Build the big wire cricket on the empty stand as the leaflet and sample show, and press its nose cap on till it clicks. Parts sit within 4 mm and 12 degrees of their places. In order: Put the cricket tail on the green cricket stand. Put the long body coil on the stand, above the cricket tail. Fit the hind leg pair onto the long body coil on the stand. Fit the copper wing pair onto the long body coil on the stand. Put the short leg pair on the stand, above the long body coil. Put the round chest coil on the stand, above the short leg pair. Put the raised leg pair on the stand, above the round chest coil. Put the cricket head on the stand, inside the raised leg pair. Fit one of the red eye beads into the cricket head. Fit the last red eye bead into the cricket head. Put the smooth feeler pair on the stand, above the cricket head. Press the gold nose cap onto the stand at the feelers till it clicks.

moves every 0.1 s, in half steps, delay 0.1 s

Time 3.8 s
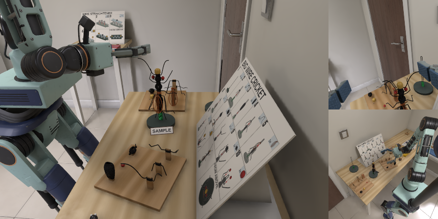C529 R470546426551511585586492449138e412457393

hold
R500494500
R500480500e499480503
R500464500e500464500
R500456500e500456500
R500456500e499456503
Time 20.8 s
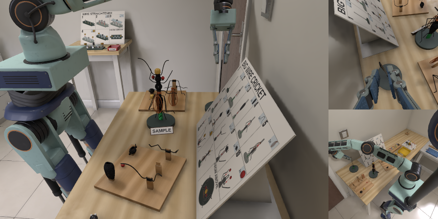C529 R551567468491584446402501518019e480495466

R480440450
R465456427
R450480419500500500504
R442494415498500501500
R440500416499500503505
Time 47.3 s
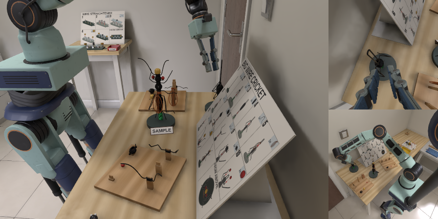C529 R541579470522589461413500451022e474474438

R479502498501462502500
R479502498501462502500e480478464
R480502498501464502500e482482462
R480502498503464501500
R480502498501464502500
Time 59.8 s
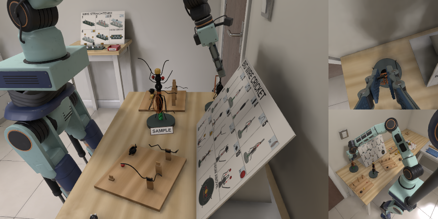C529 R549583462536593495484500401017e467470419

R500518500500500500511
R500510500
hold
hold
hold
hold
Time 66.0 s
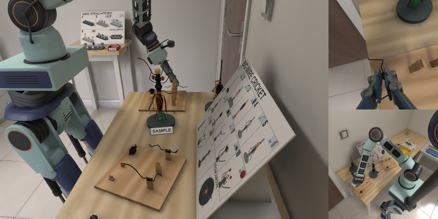C529 R506606502547588494488500401008e474475452

R500484500
R500488500
R500494500
R500498500
hold
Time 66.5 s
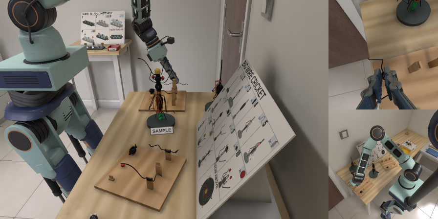C529 R506603502547588494488500401008e473472452

hold
R501486497502502499500
R506472494502508499500
R516462485500520500500
R526460477498530501500
R529462472500536500500
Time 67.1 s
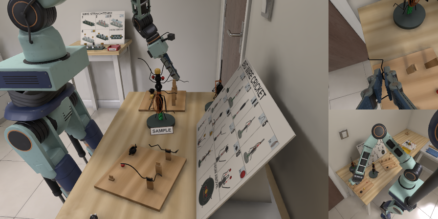C529 R508597500546588490478501402008e470468451

R527464473500536500500
R526468475500536500500
R524468478500536500500e499498496
R523470478500536500500e501500496
R522470476500536500500e500502500
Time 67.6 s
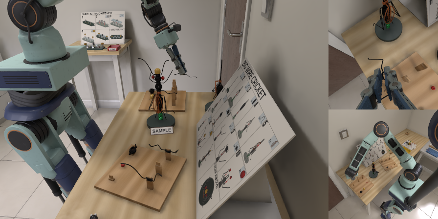C529 R516588493540589476447501415008e468466449

R523472478500536500500e501502504
R523472480500536500500e503504503
R523472480498536501500
R521472481498536501500
R521472479499536498500
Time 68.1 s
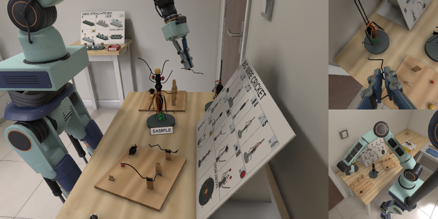C529 R522580487529589464422500438008e469467450

R521472479499534498500
R523472478500534500500
R523472478500536500500
R522472476500536500500
R523470478500536500500
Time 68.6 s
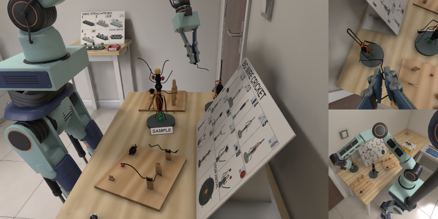C529 R528572482515589456406500467008e470469451

R524468476500536500500
R526470475497534499500
R527468473497534499500
R532468473500534500500
R534476468500532500500
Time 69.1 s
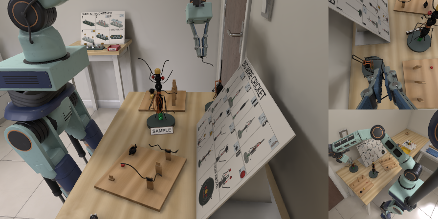C529 R534564475500589454400500500008e473473452

R535486466500528500500
R529496472499518498500
R521500481
R510502491
hold
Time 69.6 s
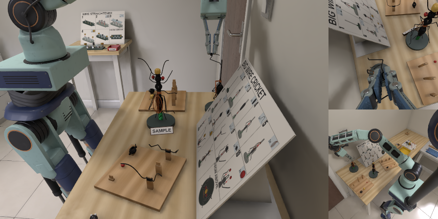C529 R542561468492589455401500517008e476479453

hold
hold
R510500493
R521500485
R528502477503502501500
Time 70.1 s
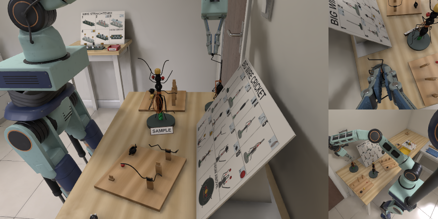C529 R543561467493589454401500517008e477480453

R532502473
R526500477
R519502486
R508502493
R503504497
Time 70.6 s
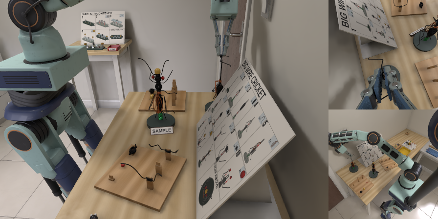C529 R550562462492589455402500518008e479485453

R500508500
R500512500
R500514500
R500514500
hold
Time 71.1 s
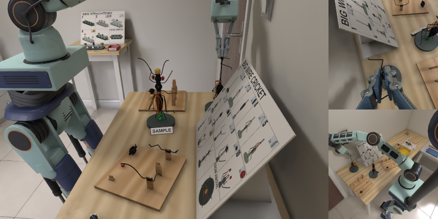C529 R550564462492589455402500518008e479486453

R500502500
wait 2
R500500500
hold
R500510500
R500522500
R500540500
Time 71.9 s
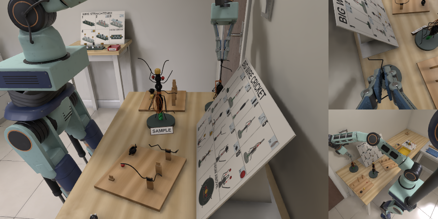C529 R550567462492589455402500518008e480487453

R500556500
R500562500
R500556500
R500544500
R500528500502500499511
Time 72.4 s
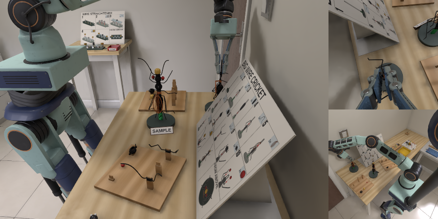C529 R550581462492589455402500517008e482493453

R500516500
hold
hold
hold
hold
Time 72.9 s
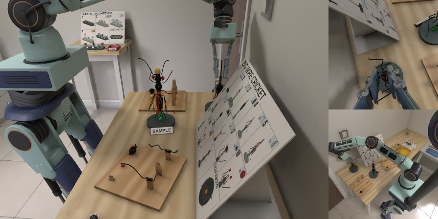C529 R550583462492589456402500518019e482494453

hold
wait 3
R502488506
R502474512
R501462516
R500458521500498500500
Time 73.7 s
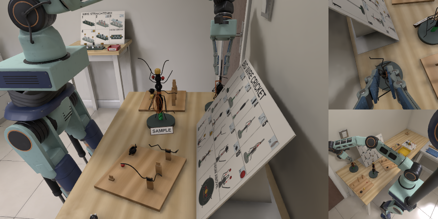C529 R550578464492589456402500518019e481493454

R500466534498492501500
R493482546497486499503
R465506549497478499500
R438522544496470501505e481448485
R427526542496466501500e481448485
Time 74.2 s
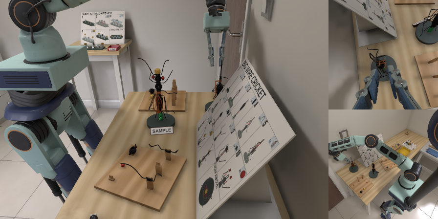C529 R543576475500588453400500501024e478485456

R431526542498464501503e481456493
R435526541498464501500
R437524539498466501500
R439522538498466501500
R440524537498464501505
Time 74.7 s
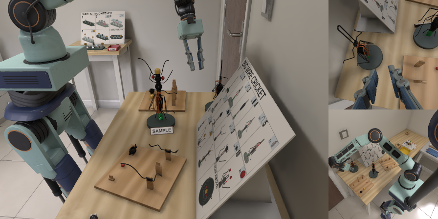C529 R526583486517587453405501468027e473474457

R440524537496464501500
R442522535496466501500
R442522535498466501500
R442522535497464499504e490488516
R441522533497466499500
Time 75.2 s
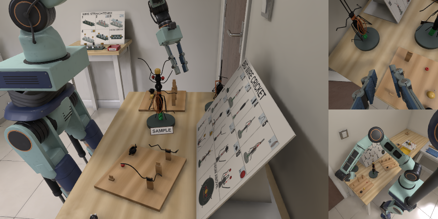C529 R510589495532585459421500438036e469469462

R439524532497466499503
R435522527499466498500
R431520526499464498500
R427518523497464499500
R422520520497466499504e491500526
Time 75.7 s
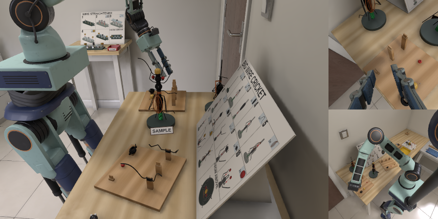C529 R492594503546584471446500416039e466467469

R419520517497468499500
R421520514497468499500
R437528511500474500500
R462536506500482500500
R485534500500490500500
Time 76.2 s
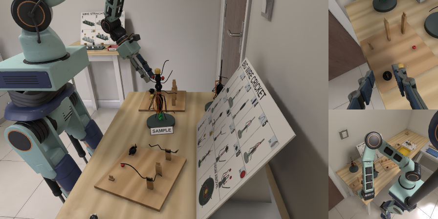C529 R474601506554583483469500405043e465470478

R497526499
R501512497
R502504499
hold
hold
R503510497
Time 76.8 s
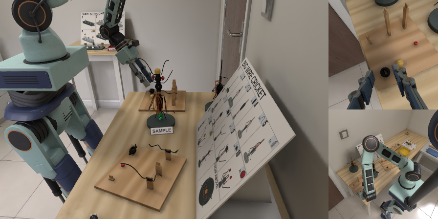C529 R474605506554583484471500404043e466473479

R507522496
R511532495
R511534495501498502500
R509528495
R508518498500500500500
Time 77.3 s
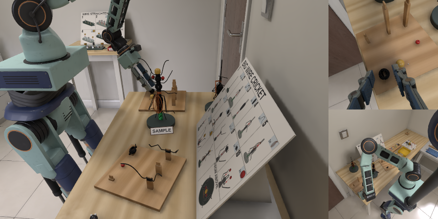C529 R476612504553583484471500404043e469479480

R504508501
R500504500
hold
R499500498500500500460
R500500500500500500460
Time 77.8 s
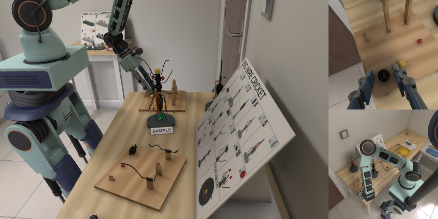C529 R477613504554583484471500404043e469481481

R500500500500500500460
hold
R500500500
hold
R500498500
R500494500
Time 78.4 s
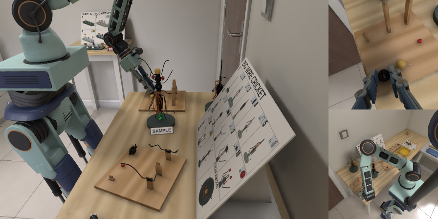C529 R477613504554583484471500404025e469481481

R500490500
R500486500
R500484500
R500484500
R500488500
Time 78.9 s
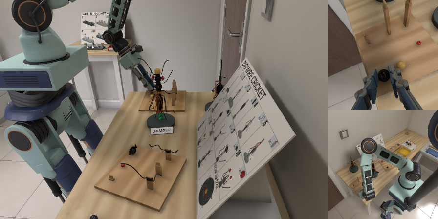C529 R477610504554583484471500404025e468477479

R500494500
hold
hold
R502484499500498500500
R507468496500496500500
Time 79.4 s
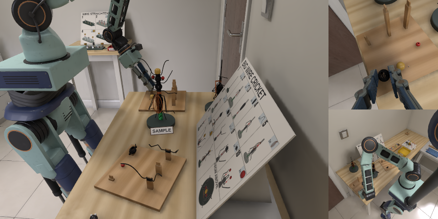C529 R477609504554583484471500404025e467475478

R524456484500484500500
R543452470500474500500e486440427
R551452463500466500500
R551456463500462500500
R550460466498462501500
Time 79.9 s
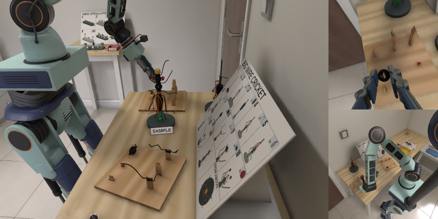C529 R486597498556583496493500400025e462460460

R548460466498462501500
R544462467500462500500
R544462467502462499500
R545464469502464499500
R543466470500464500500
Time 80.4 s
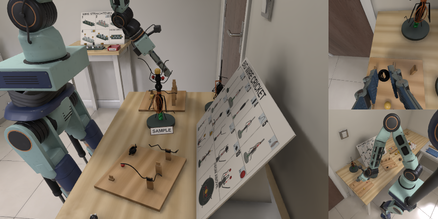C529 R498586489554583516528500404025e451448441

R542466472500462500500
R544464472500462500500
R545464469500462500500
R543466470500462500500
R543466470502462499500
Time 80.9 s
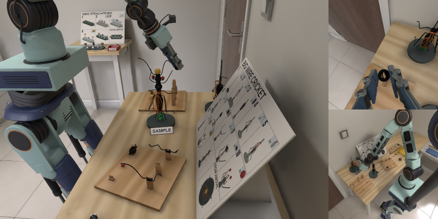C529 R510577481544583533560500420025e443445424

R545464469502464499500
R549462468502462499500
R549462470500462500500
R553462467500464500500
R554460464500464500500
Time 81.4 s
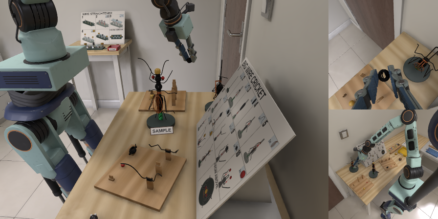C529 R523566473530583546584500446025e443452409

R554470464502468499500
R553482469502474499500
R542496481500486500500
R528502489e519522492
R511502496500500500500e508510493
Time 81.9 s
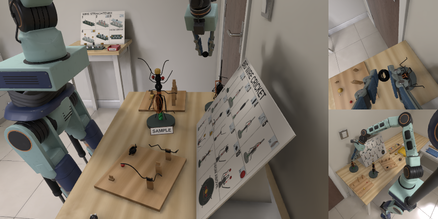C529 R536561465518583553594500467025e450461403

Re501502497
hold
hold
R510498497
R521498493
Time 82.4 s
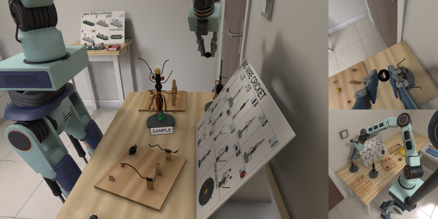C529 R537561464518583553594500466025e451462403

R532500490
R538500488
R540498488499500498500
R537498491
R527500492
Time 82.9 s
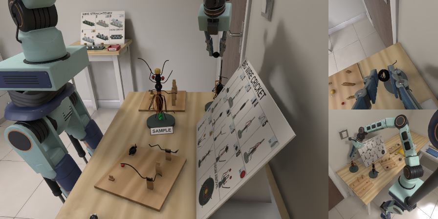C529 R546561462518583553594500467025e456467404

R519500494
R510502497
R504504499
R500508500
R500512500
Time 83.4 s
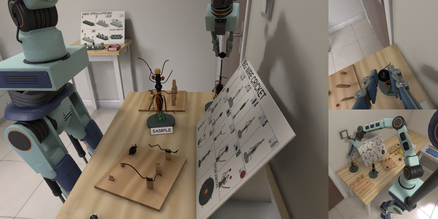C529 R550561461519583553594500467025e458468404

R500514500
R500512500
R500508500
hold
hold
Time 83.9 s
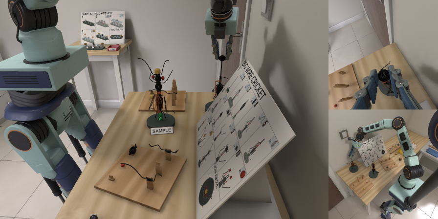C529 R549564461519583553594500467025e459470404

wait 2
R500512500
R500526500
R501544502e512526490
R500550500
R500552500
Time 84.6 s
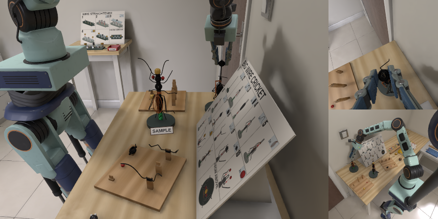C529 R549572460519583553594500467025e461474402

R501546502
R500534500
R500522500500500500511
R500512500
hold
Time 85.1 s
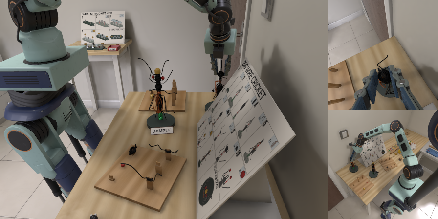C529 R549580461519583553594500467036e463478402

hold
hold
hold
R498488494
R496474487
R493462479
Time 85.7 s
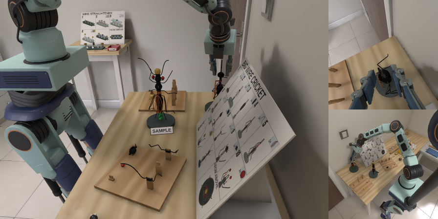C529 R549578460519583553594500466036e462476401

R490460476501502502500
R482468464499512503500
R472482450498522501500e456462478
R464500438498530501500
R458512433498534501500
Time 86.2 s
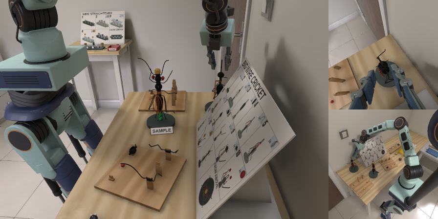C529 R544570450525583549590500456036e452467397

R456512434498536501500
R456506438499536503500
R455502443499534503500
R458500446499534503500
R458500446499536503500
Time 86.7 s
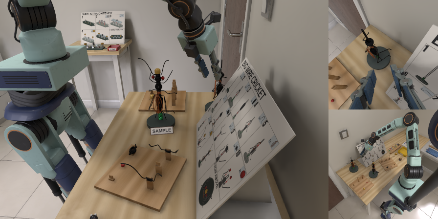C529 R532573433538584538570500429036e438456396

R459500448499536503500
R459502450499536503500
R460506452499536503497
R460510454499536503497
R460514454499536503497
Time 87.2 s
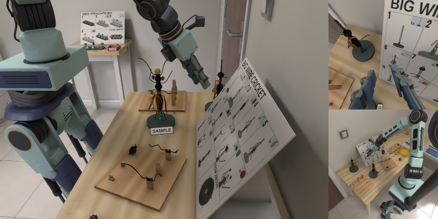C529 R521573419547585522542500409035e429448400

R459516454499534503500
R459520454499536503500
R459522454499536504500
R460526458499536504500
R459530456499536503500
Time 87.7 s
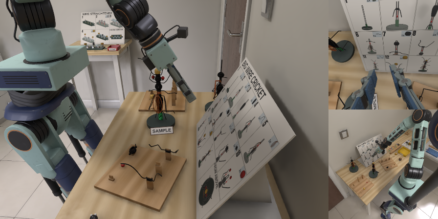C529 R510578407550587505510500400033e426445403

R457532457499536503500
R457534455499536504500e513504502
R456538453499536504500e516508497
R453540450501534502500e512516486
R453542450501534502500e511520476
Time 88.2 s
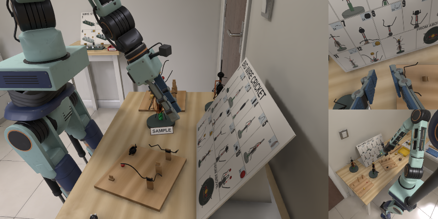C529 R499588395546588489476500403033e428448400

R466546458499528503500
R485548471499520503500
R497540484501512502500
R502526493
R501512497
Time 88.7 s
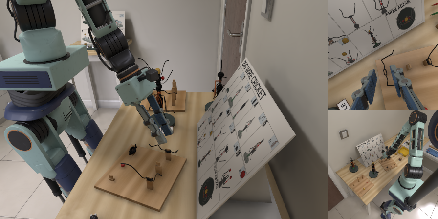C529 R493599386542588481458500409033e433455393

hold
hold
hold
R504508499
R506518498
R508528498
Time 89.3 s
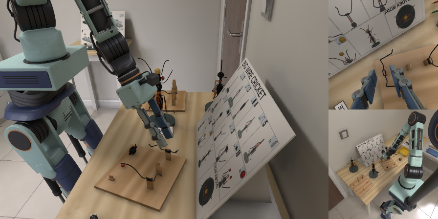C529 R494601386542588481458500409033e434458391

R507530496
R507524496
R505518496
hold
hold
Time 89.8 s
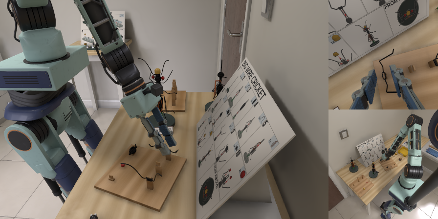C529 R495608385542589481458500409033e437463388

hold
R500500500498500501467
hold
R501500502500500500500
hold
